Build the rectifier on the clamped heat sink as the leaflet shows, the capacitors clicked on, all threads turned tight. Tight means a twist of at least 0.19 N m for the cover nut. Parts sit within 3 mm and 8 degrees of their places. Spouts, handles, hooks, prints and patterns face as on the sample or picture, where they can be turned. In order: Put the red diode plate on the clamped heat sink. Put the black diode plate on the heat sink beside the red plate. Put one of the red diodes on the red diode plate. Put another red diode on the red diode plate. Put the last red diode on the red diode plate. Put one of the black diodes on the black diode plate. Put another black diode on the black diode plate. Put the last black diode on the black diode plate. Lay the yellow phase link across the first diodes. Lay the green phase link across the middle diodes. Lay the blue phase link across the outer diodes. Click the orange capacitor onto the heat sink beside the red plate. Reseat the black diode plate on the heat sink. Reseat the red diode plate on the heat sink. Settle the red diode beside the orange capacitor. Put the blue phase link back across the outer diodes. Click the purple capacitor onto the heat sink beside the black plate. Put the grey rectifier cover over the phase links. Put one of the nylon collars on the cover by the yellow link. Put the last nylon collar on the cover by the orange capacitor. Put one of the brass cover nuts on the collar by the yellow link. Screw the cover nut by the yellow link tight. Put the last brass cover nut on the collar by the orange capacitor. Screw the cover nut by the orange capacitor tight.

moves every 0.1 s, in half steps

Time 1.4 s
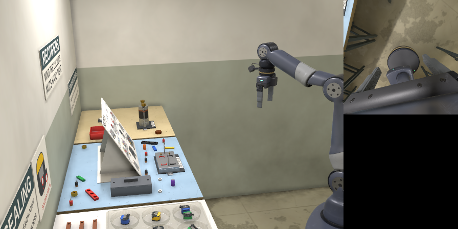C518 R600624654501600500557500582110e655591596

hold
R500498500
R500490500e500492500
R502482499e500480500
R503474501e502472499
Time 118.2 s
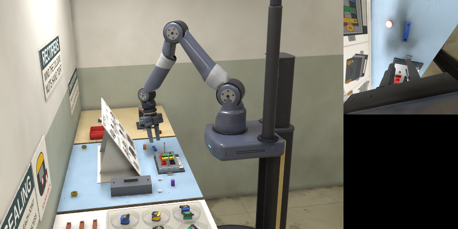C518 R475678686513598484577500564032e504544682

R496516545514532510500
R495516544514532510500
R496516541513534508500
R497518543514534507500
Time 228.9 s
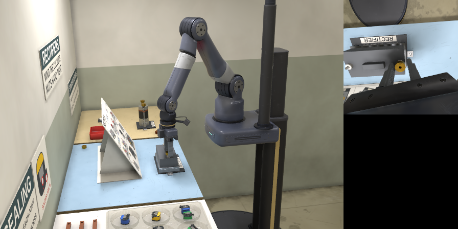C518 R493675639501600500539500408033e522540663

hold
R501500502500500500467
hold
hold
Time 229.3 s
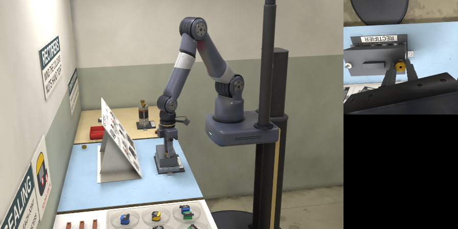C518 R493675640501600500540500408025e522540663

hold
R503498501500510500500
R503498501500538500500
R503498501500568500500
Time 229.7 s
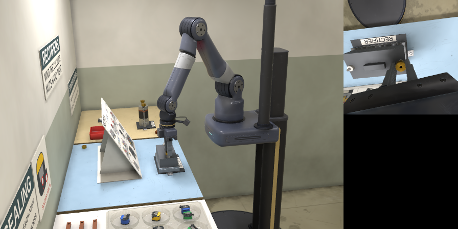C518 R493675640501600500533500406024e522540663

R503498501500588500500
R503498501499602498500
R503498501499604498500
R503498501499606498500
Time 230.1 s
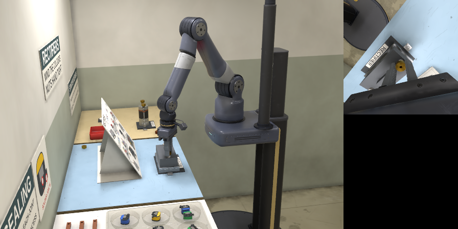C518 R493675639500600500457500410024e522540663

R503498501499606498500
R503498501499606498500
R503498501497604499500
R503498501497606499500
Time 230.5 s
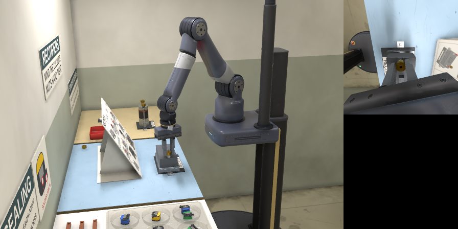C518 R493675639500600500406500467024e522540663

R503498501497606499500
R503498501497606499500
R504498502497606499500
R504498502497606499500
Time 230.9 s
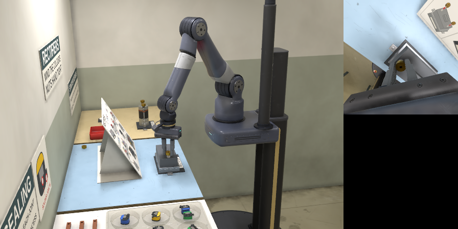C518 R493675639499600500411500545024e522540663

R504498502499604498500
R504498502499606498500
R504498502499606498500
R504498502499606498500
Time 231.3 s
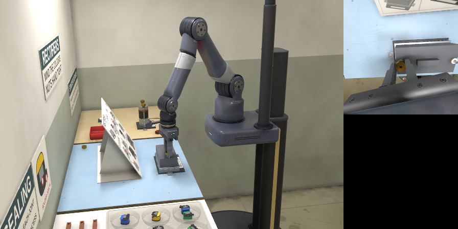C518 R493675639499600501470499595024e522540663

R506498501497606499500
R504498499497604499500
R504498499497606499500
R504498499496604498500
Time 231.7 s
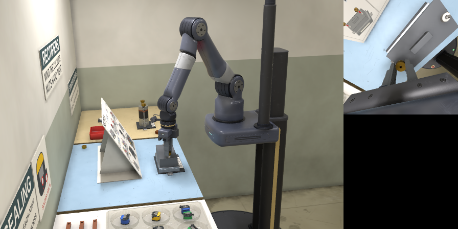C518 R493675640499600502539499592024e522540663

R504498499497604499500
R504498499497606499500
R504498499497606499500
R504498499497604499500
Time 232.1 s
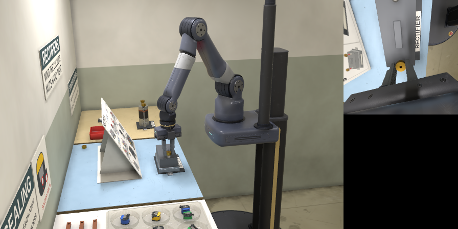C518 R493675640500600502593499537024e522540663

R504498499497606499500
R504498499498602501500
R503498501498592501500
R502496499498570501500
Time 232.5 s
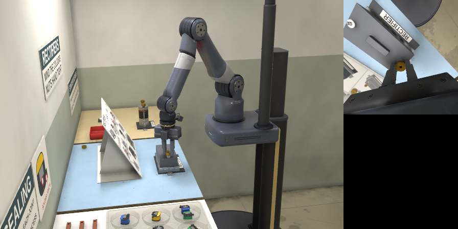C518 R493675640501600501589500455024e522540663

R502496499498538501500
hold
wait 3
R502496499498500501510
R502496499498500501509
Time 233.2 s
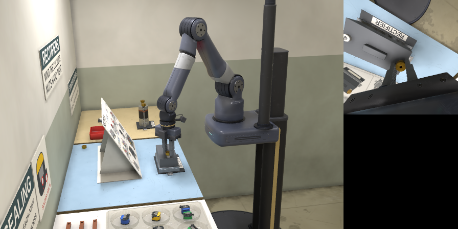C518 R493675640501600501580500441024e522540663

hold
hold
hold
hold
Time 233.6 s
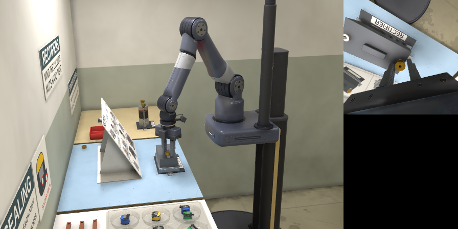C518 R493674639500600501581500441033e522540663

R501500502500490500500
R501500502500462500500
R501500502500434500500
R502498503500414500500
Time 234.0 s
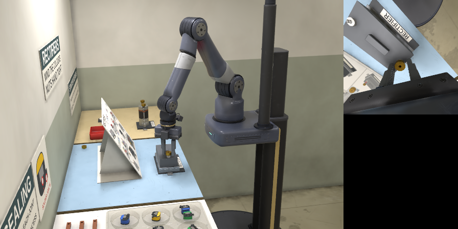C518 R493675639500600501594500465033e522540663

R501498502500400500500
R499498503500394500500
R499500503500396500500
R501500502500396500500
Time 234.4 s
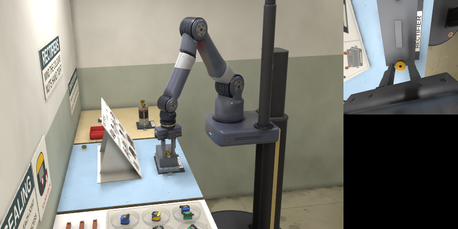C518 R493675639500600501587499549033e522540663

R501498502500394500500
R501498502501394502500
R501498502499394503500
R501500502500394500500
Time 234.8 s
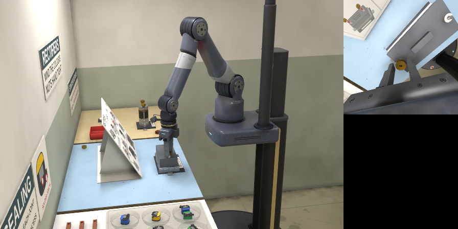C518 R493675639499600500525500597033e523539663

R499500503500396500500
R501498502500396500500
R501498502500394500500
R501498502501394502500
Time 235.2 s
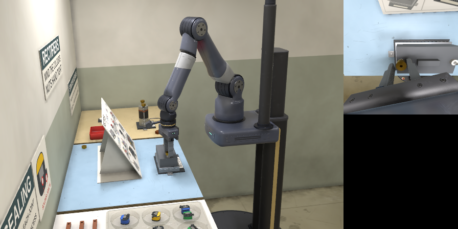C518 R493675639500600500448500586033e522539663

R501500502501396502500
R501500502500396500500
R501498502500394500500
R501498502501394502500
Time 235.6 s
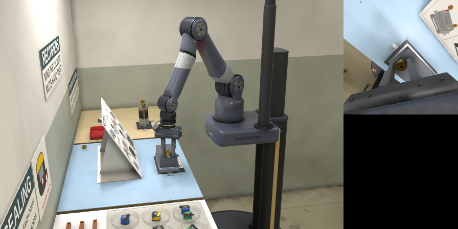C518 R493675639500600499403500522033e522540663

R501498502501394502500
R501500502500396500500
R499500503500396500500
R499498503501396502500
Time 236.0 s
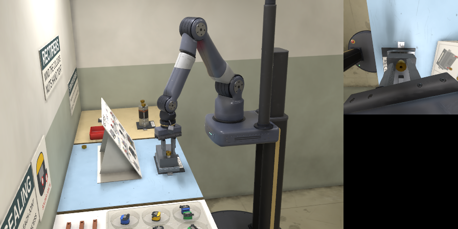C518 R493675639501600499411500455033e522540663

R501498502501394502500
R501498502500394500500
R501500502500396500500
R501500502501396502500
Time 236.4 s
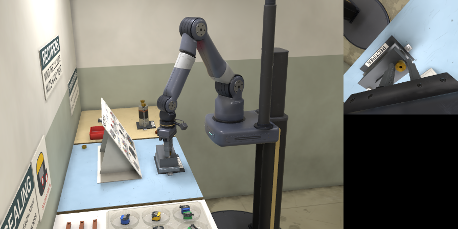C518 R493675639501600500471500404033e522540663

R501498502501400502500
R501498502500410500500
R501498502500430500500
R499500503500464500500
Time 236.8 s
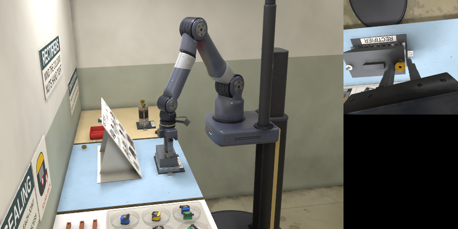C518 R493675639501600501539500408033e522540663

hold
R501498502
R501498502498500501467
hold
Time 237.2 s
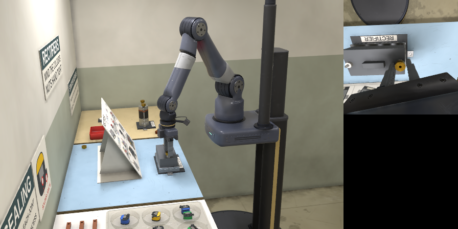C518 R493675639500600500540500409026e522540663

hold
hold
R503498501500510500500
R503498501499538498500
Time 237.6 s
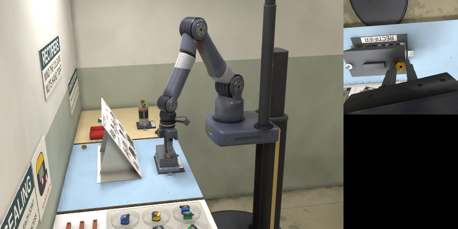C518 R493675639500600500534500406024e522540663

R503498501499566498500
R503498501499588498500
R503498501499602498500
R503498501497604499500
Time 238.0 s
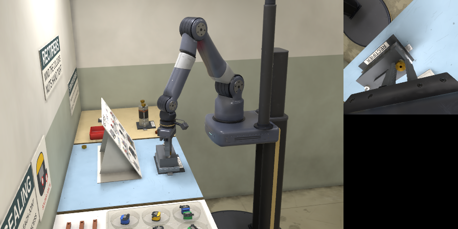C518 R493675639500600501468501405024e522540663

R503498501497604499500
R503498501497608499500
R503498501497606499500
R503498501497606499500
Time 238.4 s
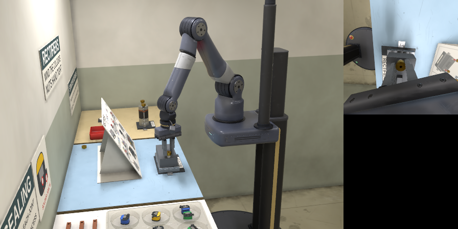C518 R493675639500600500410500457024e522540663

R503498501497606499500
R503498501497608499500
R503498501497608499500
R503498501497606499500
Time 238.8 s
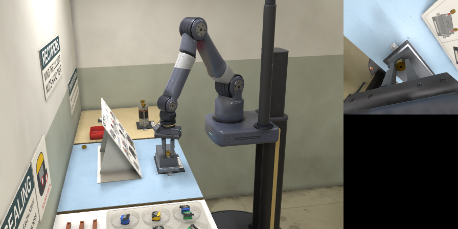C518 R493675639500600500407500536024e522540663

R503498501497606499500
R503498501497606499500
R503498501497608499500
R503498501497606499500
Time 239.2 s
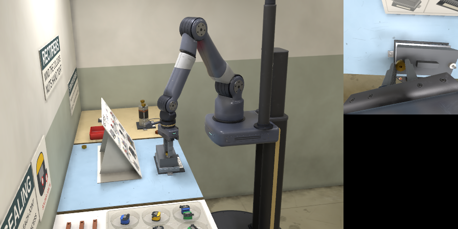C518 R493675639499600500461499592024e522540663

R503498501497606499500
R503498501497606499500
R503498501497606499500
R504498499497606499500
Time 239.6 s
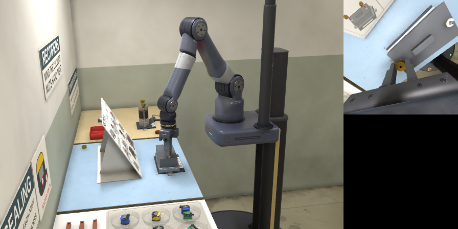C518 R493675640499600501539499592024e522540663

R504498499497606499500
R504498499497604499500
R504498499497608499500
R504498499497606499500
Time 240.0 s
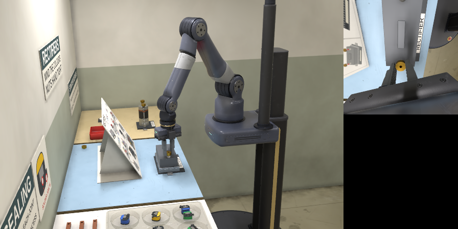C518 R493675640500600502593499537024e522540663

R503498501497606499500
R503498501498608501500
R503498501498602501500
R503498501498590501500
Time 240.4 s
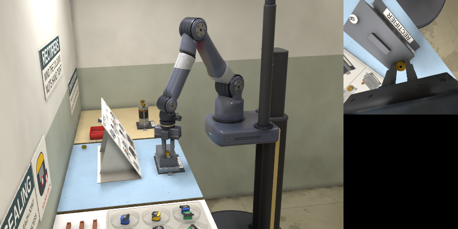C518 R493675640501600501592500462024e522540663

R503498501498572501500
R503498501498538501500
R503496501498512501500
hold
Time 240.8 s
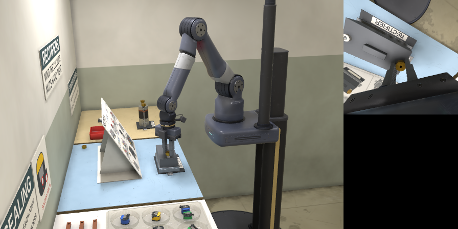C518 R493675640501600501580500440024e522540663

hold
hold
R503496501498500501510
R503496501498500501509
hold
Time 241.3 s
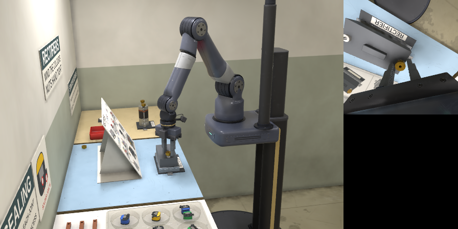C518 R493674639500600500580500440033e522540663

R501500502
R501500502500490500500
R501500502500464500500
R501498502500434500500
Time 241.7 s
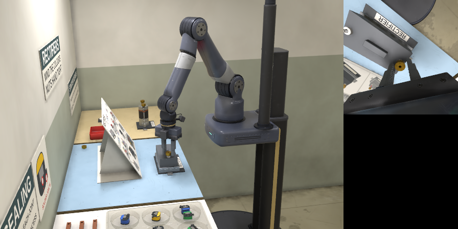C518 R493675639500600500590500457033e522540663

R499498503500412500500
R499498503500400500500
R501500502501396502500
R501500502501396502500
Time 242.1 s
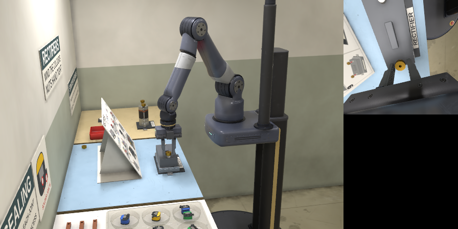C518 R493675639500600501595500530033e522540663

R501498502500394500500
R501498502500396500500
R501500502500396500500
R501500502501394502500
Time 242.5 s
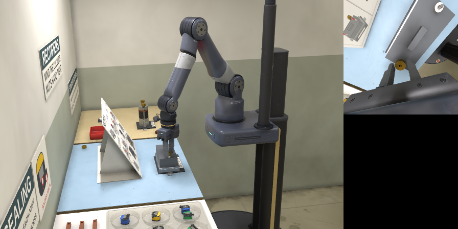C518 R493675639500600500544500590033e522540663

R498498501501396502500
R501498502500396500500
R501498502500396500500
R501498502500396500500
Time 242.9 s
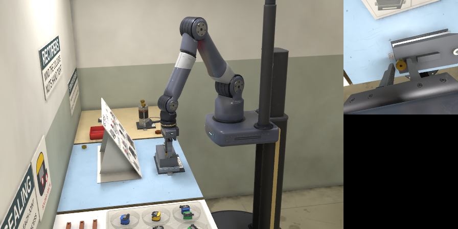C518 R493675639499600500477500597033e522539663

R501500502501394502500
R501500502501394502500
R501498502500394500500
R499498503500396500500
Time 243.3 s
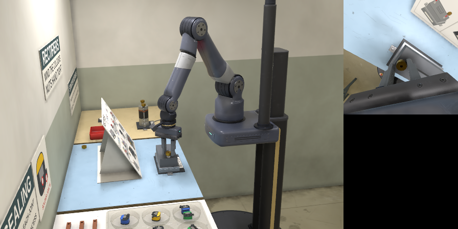C518 R493675639500600499409500542033e522539663

R499498503501396502500
R501500502501396502500
R501500502500396500500
R501498502500396500500
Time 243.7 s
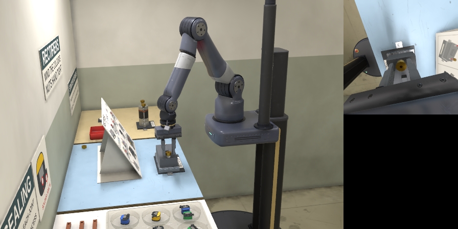C518 R493675639501600499407500464033e522540663

R501498502501396502500
R501498502501394502500
R501500502500396500500
R501500502500394500500
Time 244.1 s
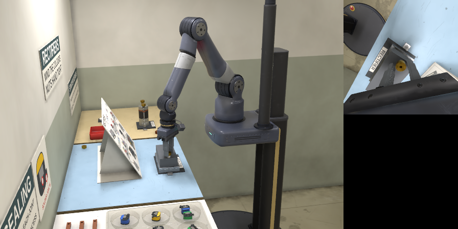C518 R493675639501600500460500408033e522540663

R501498502501394502500
R501498502501398502500
R501500502500412500500
R499500503500432500500
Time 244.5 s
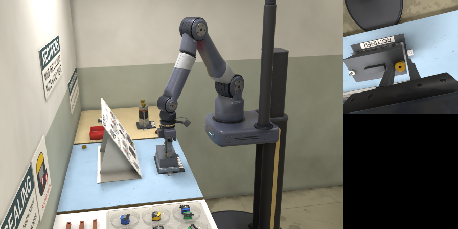C518 R493675639501600501530500405033e522540663

R499498503500464500500
R501498502
hold
R501498502498500501467
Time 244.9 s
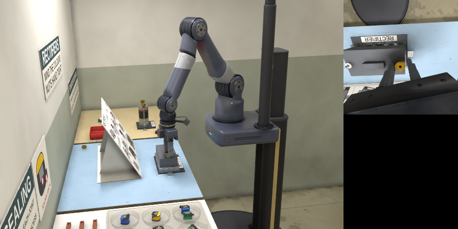C518 R493675639501600501540500408032e522540663

hold
hold
hold
R503500501500510500500
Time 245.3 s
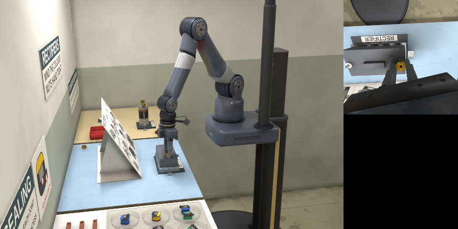C518 R493675640500600500540500408024e522540663

R503500501500536500500
R503500501499564498500
R503500501499584498500
R503500501499596498500
